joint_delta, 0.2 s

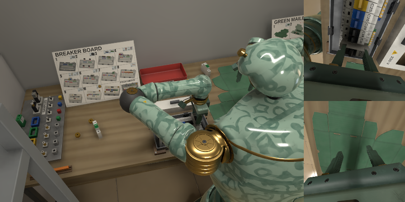R joints 85 64 -73 136 -133 120 116, 362 -251 953, -1 0 -100, 100 6 -1, 64. L joints 97 20 -99 122 113 -100 25, 349 36 894, 1 0 -100, 95 -32 1, 44. Torso joints 282. Base. Camera -158 508 1761, 60 -30 -74, -49 -87 -5

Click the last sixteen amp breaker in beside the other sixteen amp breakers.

L487505493499482505499489 B500500500
